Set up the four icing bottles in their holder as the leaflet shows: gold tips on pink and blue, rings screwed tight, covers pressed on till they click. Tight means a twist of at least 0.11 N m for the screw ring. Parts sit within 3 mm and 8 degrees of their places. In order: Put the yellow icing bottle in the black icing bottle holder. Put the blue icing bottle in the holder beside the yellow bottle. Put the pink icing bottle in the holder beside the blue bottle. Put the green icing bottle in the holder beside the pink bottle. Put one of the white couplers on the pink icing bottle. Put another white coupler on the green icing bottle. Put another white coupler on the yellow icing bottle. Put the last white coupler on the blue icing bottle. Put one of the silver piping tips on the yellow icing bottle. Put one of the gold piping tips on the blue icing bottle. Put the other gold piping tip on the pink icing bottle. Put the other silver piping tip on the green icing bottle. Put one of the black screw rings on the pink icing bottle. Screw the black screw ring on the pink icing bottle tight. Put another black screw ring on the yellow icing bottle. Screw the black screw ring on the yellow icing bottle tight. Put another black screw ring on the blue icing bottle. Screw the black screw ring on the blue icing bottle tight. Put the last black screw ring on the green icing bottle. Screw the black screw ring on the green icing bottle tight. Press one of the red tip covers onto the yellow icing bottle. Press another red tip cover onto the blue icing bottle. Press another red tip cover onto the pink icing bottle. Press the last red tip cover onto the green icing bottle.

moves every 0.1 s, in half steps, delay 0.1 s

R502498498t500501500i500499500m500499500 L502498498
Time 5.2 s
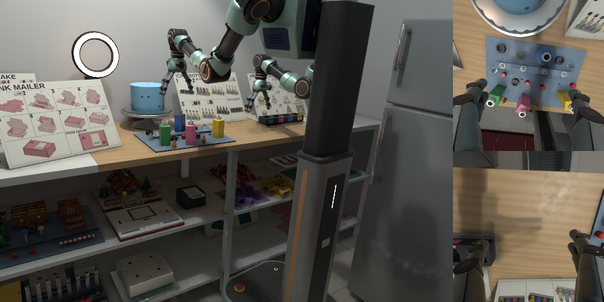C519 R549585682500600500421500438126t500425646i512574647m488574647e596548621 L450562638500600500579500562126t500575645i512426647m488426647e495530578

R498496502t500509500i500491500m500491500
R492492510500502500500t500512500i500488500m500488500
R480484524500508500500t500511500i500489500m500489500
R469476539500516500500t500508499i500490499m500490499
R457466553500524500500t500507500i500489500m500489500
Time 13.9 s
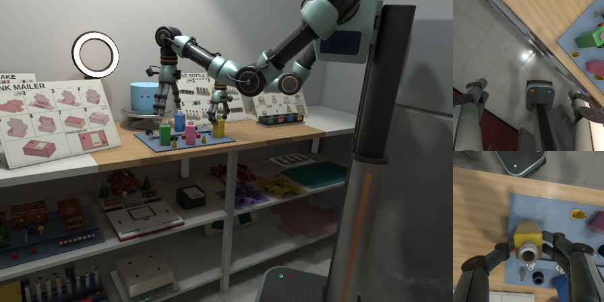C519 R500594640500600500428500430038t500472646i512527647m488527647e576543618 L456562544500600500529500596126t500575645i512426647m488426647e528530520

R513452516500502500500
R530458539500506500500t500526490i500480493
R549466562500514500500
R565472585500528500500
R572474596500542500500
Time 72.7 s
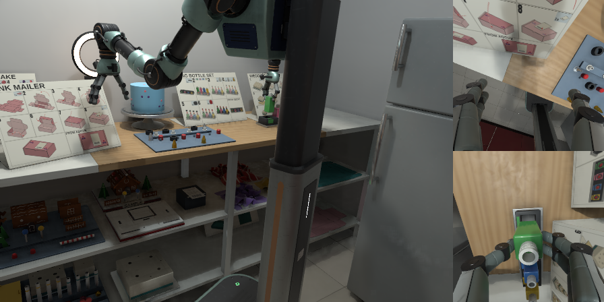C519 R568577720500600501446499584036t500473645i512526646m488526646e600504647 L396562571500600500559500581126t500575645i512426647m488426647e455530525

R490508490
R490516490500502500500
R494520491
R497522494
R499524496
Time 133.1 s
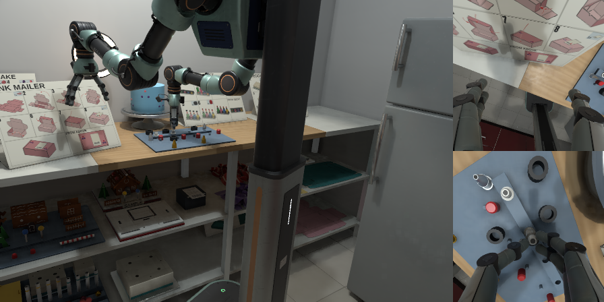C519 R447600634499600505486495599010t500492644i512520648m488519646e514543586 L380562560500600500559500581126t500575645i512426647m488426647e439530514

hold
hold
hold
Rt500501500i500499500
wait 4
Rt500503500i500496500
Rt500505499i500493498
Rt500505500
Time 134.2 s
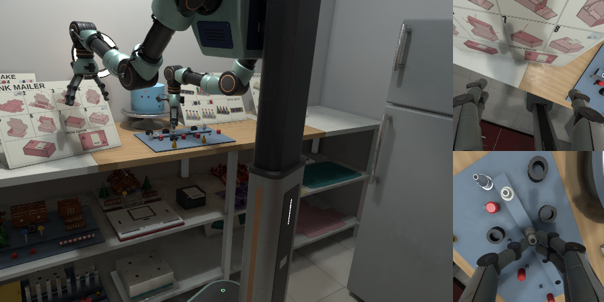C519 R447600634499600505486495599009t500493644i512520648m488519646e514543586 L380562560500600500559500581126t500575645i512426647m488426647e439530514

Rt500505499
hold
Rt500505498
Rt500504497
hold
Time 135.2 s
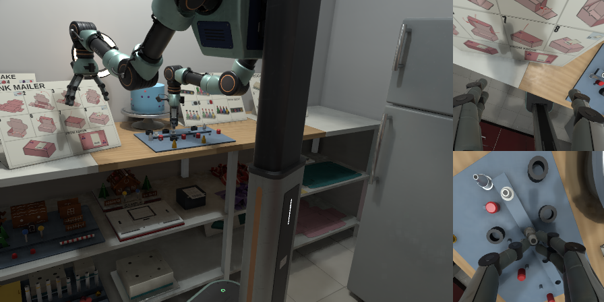C519 R448600633499600505486495599008t500494644i512520648m488519646e514543586 L380562560500600500559500581126t500575645i512426647m488426647e439530514

R516462509
R533460522
R557464542
R580472558
R597478571498502500500
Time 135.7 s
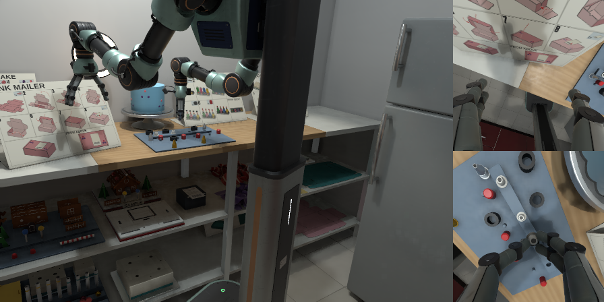C519 R456590640499600505486495599008t500494644i512520648m488519646e519544589 L379562560500600500559500581126t500575645i512426647m488426647e439530514

R604480575496502503500
R607482577497504505500
R607482577499506506500
R604482574499508506500
R604484574497508507500
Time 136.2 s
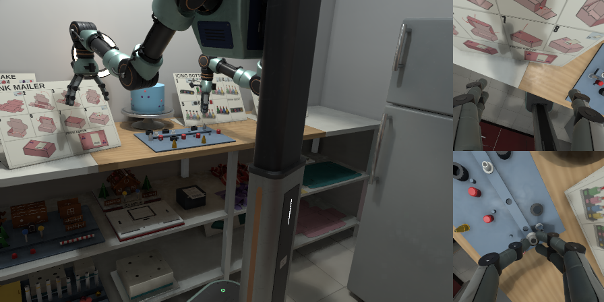C519 R487585663495600504490496599008t500494644i512520648m488519646e552540613 L380562561500600500559500581126t500575645i512426647m488426647e439530514

R602484574497508507500
R604484574498508509500
R606484575498508509500
R606482573500508508500
R606482573500508508500
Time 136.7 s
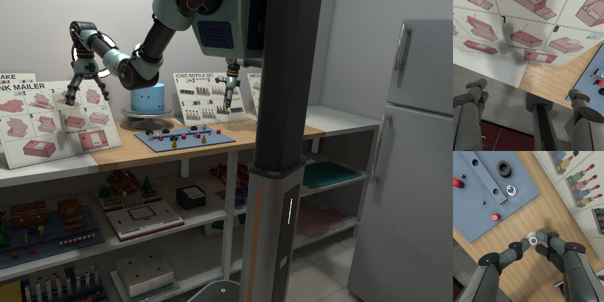C519 R512582682489599502497498600008t500494644i512520648m488519646e575524626 L380562561500600500559500581126t500575645i512426647m488426647e439530514

R603482570499506506500
R604484574499506506500
R602486572500508508500
R608484573500508508500
R609482568499508506500
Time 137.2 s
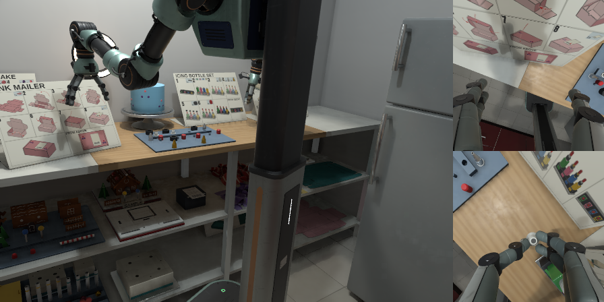C519 R540579702482598502504499600008t500494644i512520648m488519646e589503633 L380562561500600500559500581126t500575645i512426647m488426647e439530514

R609478556499508506500
R609474546501506506500
R592480531501506506500
R569490517
R540502506500502502500
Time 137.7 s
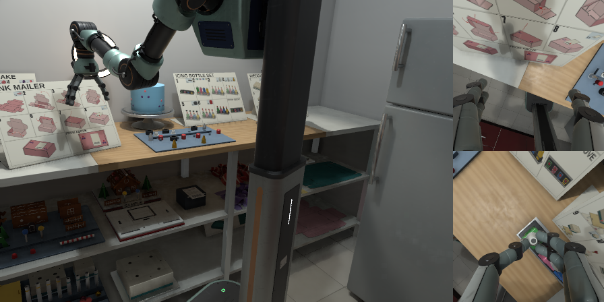C519 R566574716476597502511500599008t500494644i512520648m488519646e587498637 L380562561500600500559500581126t500575645i512426647m488426647e439530514

R518510499500502500500
R505510495
R503504495
hold
hold
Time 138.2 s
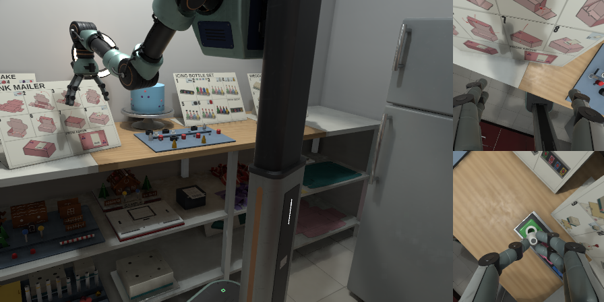C519 R570576717476597502512500599008t500494644i512520648m488519646e583500638 L380562561500600500559500581126t500575645i512426647m488426647e438530514

hold
R499498496
hold
hold
hold
hold
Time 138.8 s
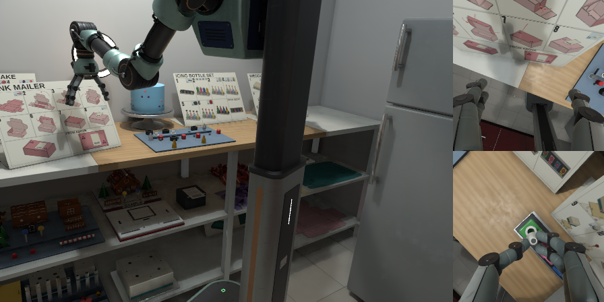C519 R570577717476597503512500599008t500494644i512520648m488519646e583500638 L380562561500600500559500581126t500575645i512426647m488426647e439530514

hold
R500494492
R498494490
hold
hold
hold
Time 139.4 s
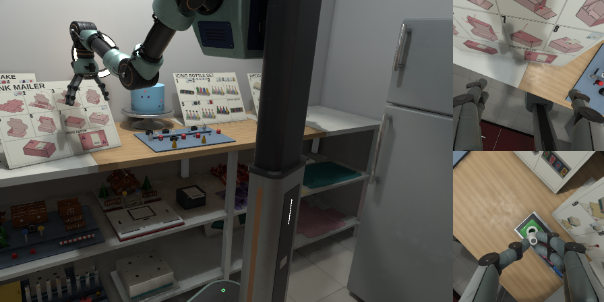C519 R570576717476597503512500599008t500494644i512520648m488519646e584499637 L380562561500600500559500581126t500575645i512426647m488426647e439530514

R499498496
R497500494500500502500
R495504495503500504500
R493504495
R493506495504500501500
R495506495
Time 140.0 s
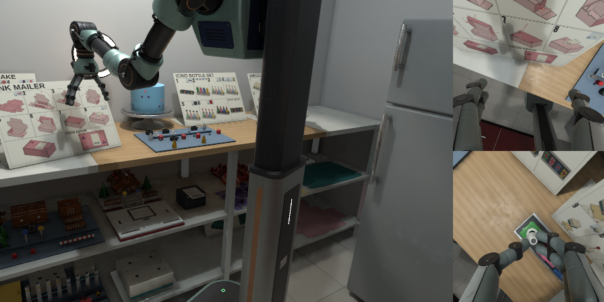C519 R569577717474597504512499599008t500494644i512520648m488519646e584500637 L380562561500600500559500581126t500575645i512426647m488426647e439530514

R497506494
R497506494
R499508494
R501508496
R501508496
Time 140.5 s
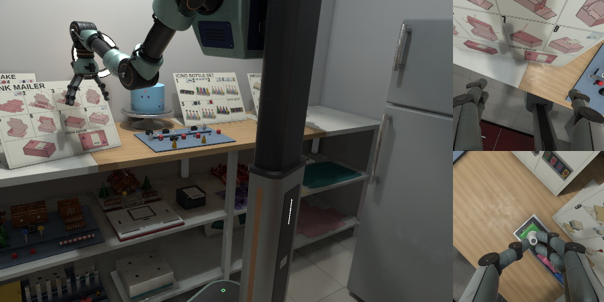C519 R568580716474596505512498599008t500494644i512520648m488519646e584502637 L380562561500600500559500581126t500575645i512426647m488426647e439530514

R499508496
R499506496
R501504494
R501502496
hold
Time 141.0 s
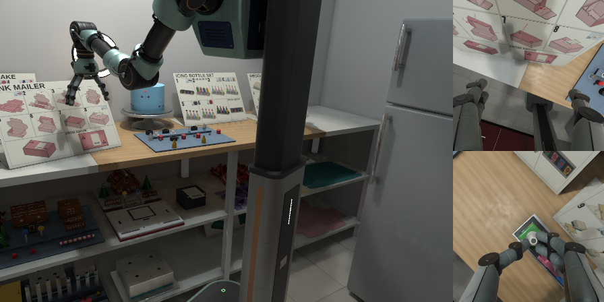C519 R568583717474596505512498599008t500494644i512520648m488519646e582503637 L380562561500600500559500581126t500575645i512426647m488426647e439530514

hold
hold
Rt500497499i500504500m500504500
hold
Rt500497499i500503499m500504500
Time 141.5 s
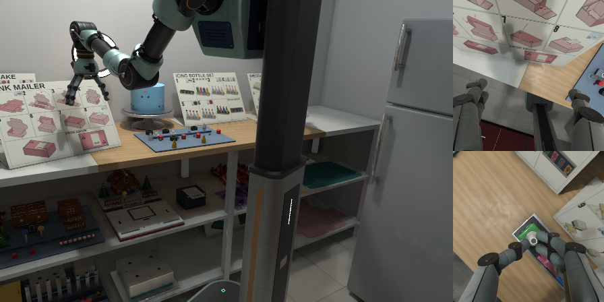C519 R568583717474596505512498599012t500492643i512522648m488521646e581504637 L380562561500600500559500581126t500575645i512426647m488426647e439530514

Rt500496499i500504499m500505500
Rt500494501
Rt500493502
Rt500492502
Rt500493502
